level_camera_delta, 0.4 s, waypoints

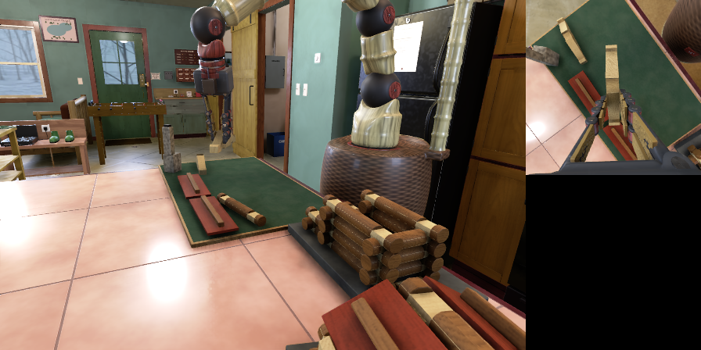R -120 154 876, 4 97 24, 98 0 -19, 23. Camera 331, 0 30 95, 100 -1 0

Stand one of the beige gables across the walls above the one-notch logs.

R596483383500542499477
